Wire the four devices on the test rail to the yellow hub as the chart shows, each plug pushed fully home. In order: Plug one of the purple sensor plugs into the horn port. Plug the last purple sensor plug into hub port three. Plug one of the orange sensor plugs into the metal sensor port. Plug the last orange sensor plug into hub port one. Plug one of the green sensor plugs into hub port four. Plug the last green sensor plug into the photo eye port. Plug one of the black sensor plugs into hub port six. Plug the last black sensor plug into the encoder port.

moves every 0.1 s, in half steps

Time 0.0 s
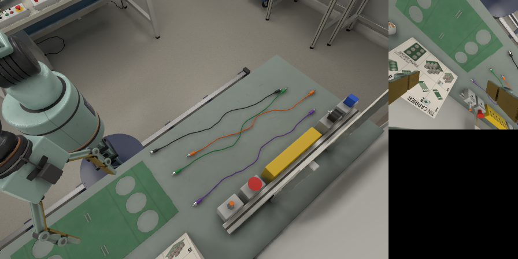C561 R419656280531593480529511595176e353483356

hold
B502500498
B506500494
B512500487
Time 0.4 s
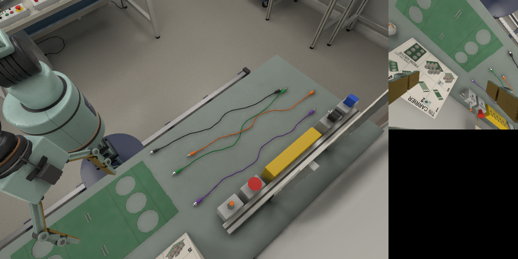C561 R419656279531593479530511595176e354483357

B518500481
B524500474
B530501468
B536502462
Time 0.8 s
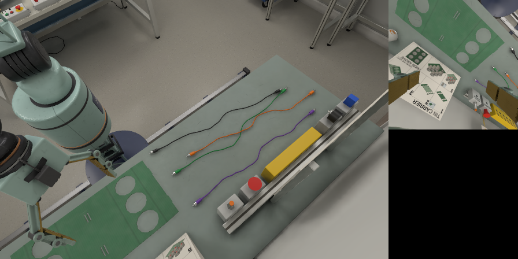C561 R418656278529593477538511592176e358483360

B541503458
B546505453
B551508447
B555510443
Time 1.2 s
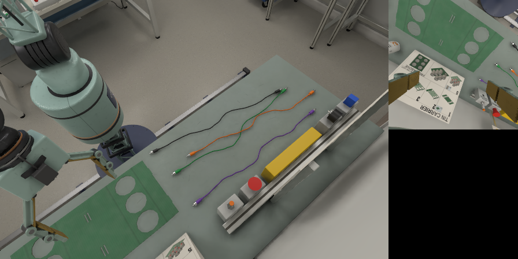C561 R415656280526593473551510585176e368483368

B559513439
B561517436
B563520433
B565524431
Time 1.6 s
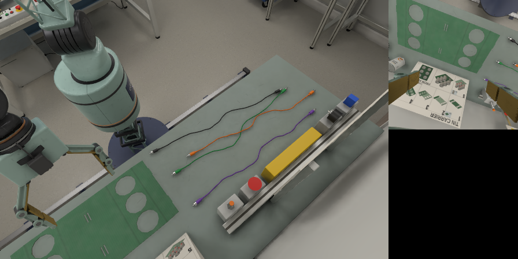C561 R409656286520593469567510574176e380483381

B565529429
B564533428
B563536427
B560539427
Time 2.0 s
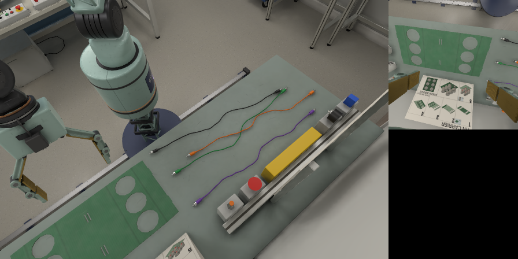C561 R401656300513593465581510557176e394483398

B556541427
B552542429
B547544431
B542544433
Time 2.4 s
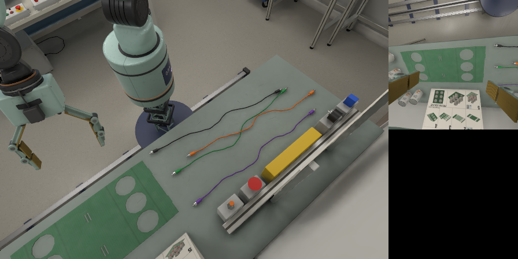C561 R391656319505593463592510539176e406483417

B538542435
B532541439
B527539443
B524536447
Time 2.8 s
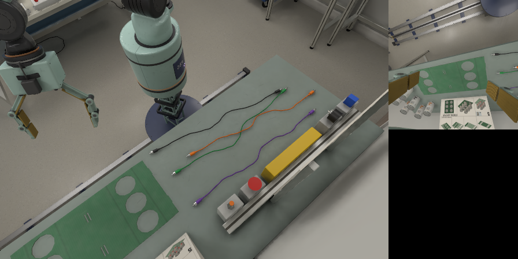C561 R382655340498593462597510521176e415483433

B519533452
B515529456
B513525462
B510521468
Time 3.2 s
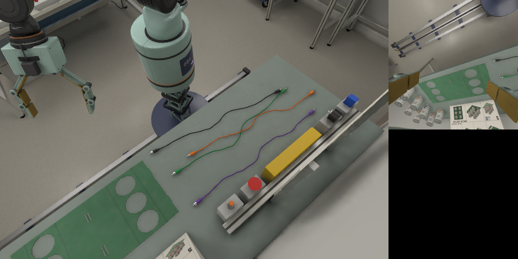C561 R375656356493593463599511509176e421483445

B507517474
B505513480
B503509486
B501505493
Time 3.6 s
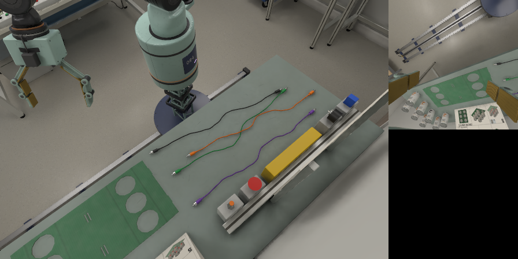C561 R372656364491593464599511503176e423483450

hold
hold
hold
hold
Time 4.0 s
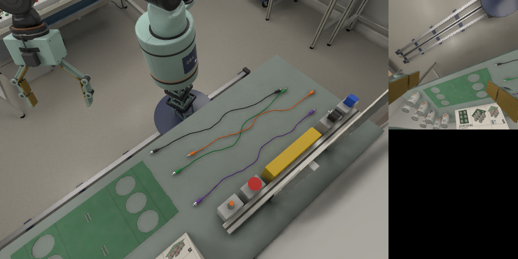C561 R372656363491593464599511503176e423483451

hold
R514502490502492500460
R527502478504484503460
R543504466505474505460
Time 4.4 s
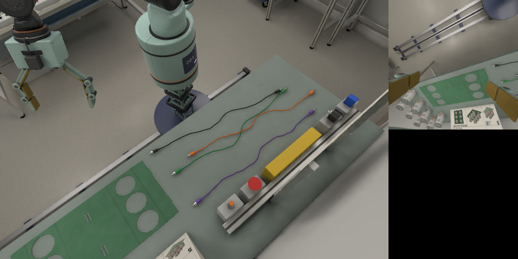C561 R376656360492593465599513512168e424484449

R556506459505468505460
R561506456506466503460
R563506456506464503460
R560506458506464503460
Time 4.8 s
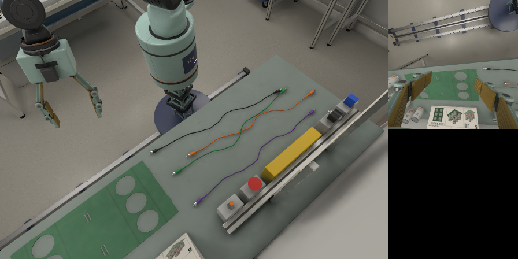C561 R389658351497595469591515538115e427485443

R562506458505464505460
R562506458505464505460
R562506462505464505460
R562506462505464505460
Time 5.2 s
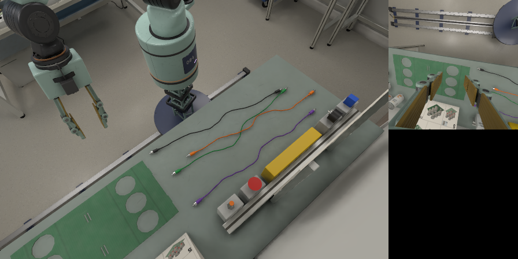C561 R402659342499597474577517562058e431487435

R564506462505466505462
R564506462505466505500
R562508464505464505500
R561506466505464507500
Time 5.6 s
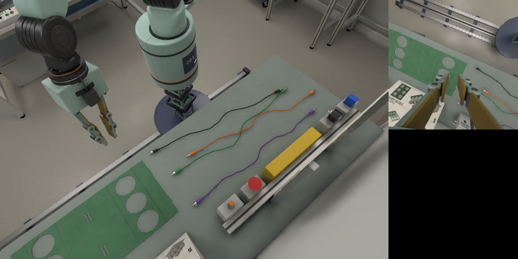C561 R416661334500598480557517581027e436489428

R561506466503466506500
R561506466503466506500
R561508466505466509500
R563506466505466509500
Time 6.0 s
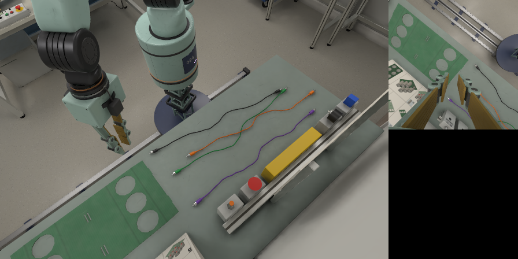C561 R429662326497599484533516593027e443492420

R563506466505466511500
R561506466503466510500
R565506467503466510500
R565504467503466510500
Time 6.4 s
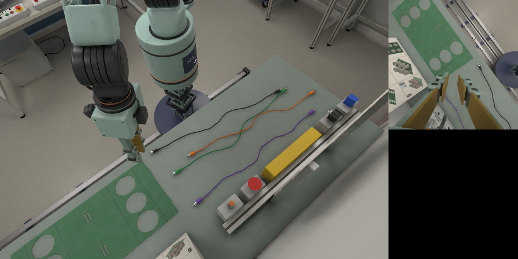C561 R443663319492599486506515599027e451495414

R565506467505466511500
R563506464502466512500
R565504467502468514500
R567502467502468514500
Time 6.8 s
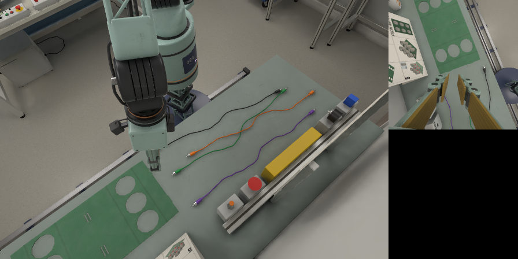C561 R457664311485598487480510597027e461498407

R567502465502466514500
R567502465500466514500
R569504465500468514500
R569502465500468516500
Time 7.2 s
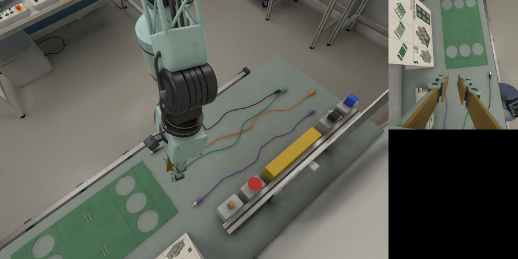C561 R472664304477596484455504589027e472502402

R567500467498470516500
R558500472498476512500
R541500479499482510500
R522502489497490504500
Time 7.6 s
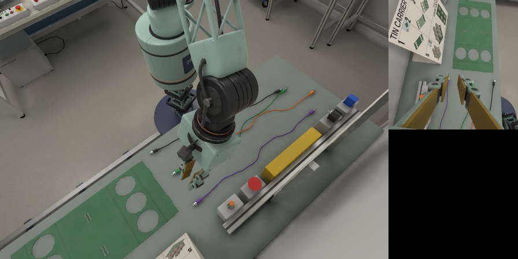C561 R483665298471593480441499581027e482506399

hold
hold
hold
hold
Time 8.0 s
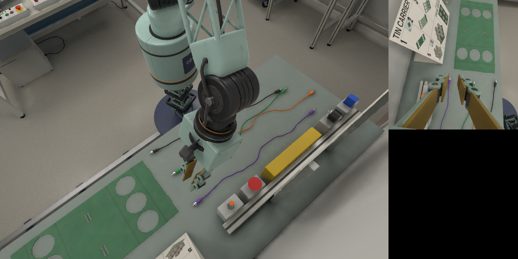C561 R483665298471593479441500580027e482506399

R498504500
R500516500e500516500
R500528500e500530502
R500536502e500540502
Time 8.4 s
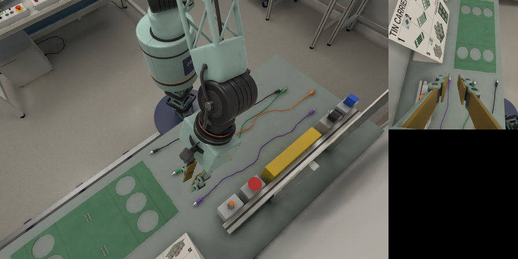C561 R483669298472594479441500580027e482510399

R500542500e502542500
R500554500e503546494
R500554500e503546494
R500544500e502542498
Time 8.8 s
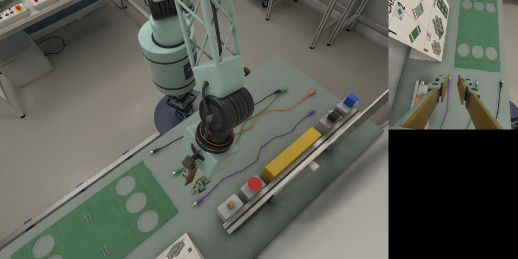C561 R483680298471593479441500580027e482519398

R500536500e500538502
R500538500e500538502
R500542500e500540500
R500540500e500540500
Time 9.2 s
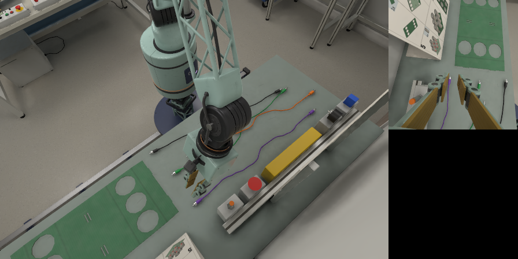C561 R483689298472593479441500580027e482528398

R500540500e500540500
R500538500e500540502
R500538500e500540502
R500540500e500540500
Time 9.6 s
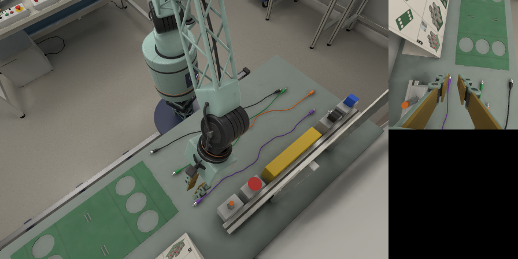C561 R483697298472593479441500580027e482537399

R500540500e502540500
R500540500e502540502
R500542500e502542500
R500540500e500540500
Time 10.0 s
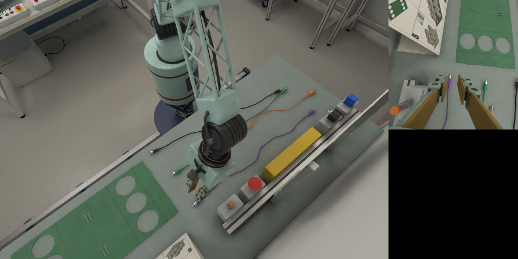C561 R483706298472593479441500580027e482546399

R500540500e500540500
R500536500e500540502
R500532500e499538506
R500522500e499530506
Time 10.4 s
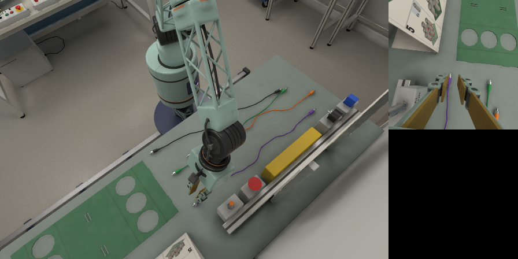C561 R483714298472593479441500580027e482554399

R500510500
hold
hold
hold
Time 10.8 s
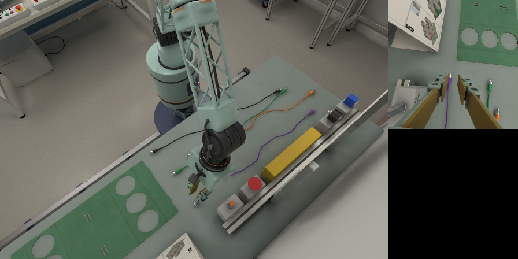C561 R483714298472593479441500580027e482556400

hold
R504516499
R511532495
R513544494500500502500
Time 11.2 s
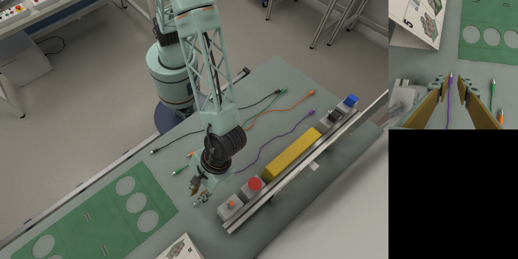C561 R485719297471593479441500580027e483558397

R511546495
R506548497
R502546498
R502534500
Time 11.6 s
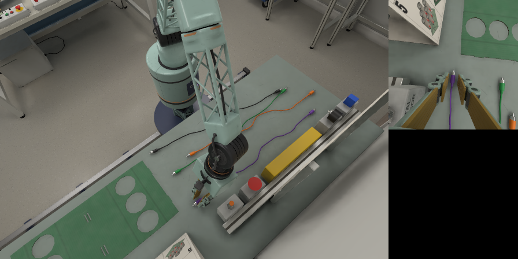C561 R486729297471593479441499581027e486563391

R500522500
R500508502
hold
R500502500
hold
R500502500500500500490
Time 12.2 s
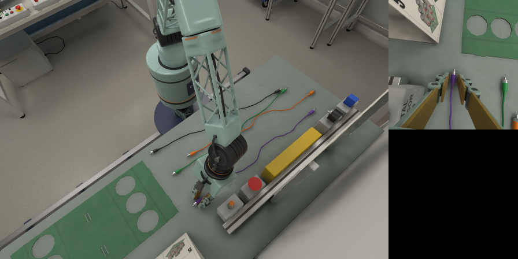C561 R486731297471593479441500580027e487564390

R500502500500500500490
R500502500500500500490
R498502500500500500478
hold
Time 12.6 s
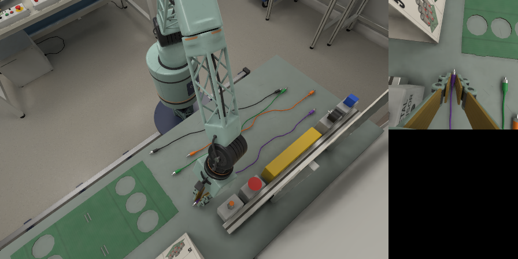C561 R486731297471593479441500580013e487564390

hold
R500498498
R500488498
R502474500500498500500
